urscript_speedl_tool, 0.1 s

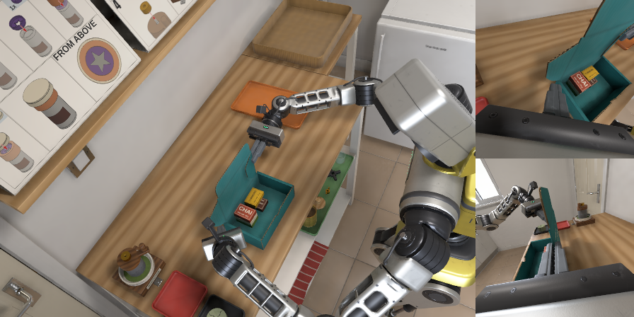R -124 1048 783, -49 14 -86, -87 0 50, 3. L -224 1072 550, -22 64 73, 96 0 29, 0. Base. Camera 1203, -13 79 60, 99 16 0

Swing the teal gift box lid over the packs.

speedl(in_tool([0.000, 0.000, 0.000, 0.00, 0.00, 0.00]), a=5) # right
rq_move(254) # right
speedl(in_tool([0.100, -0.062, 0.047, 0.00, 0.00, 0.00]), a=5) # left
rq_move(254) # left
set_base([0.000, 0.000, 0.00])
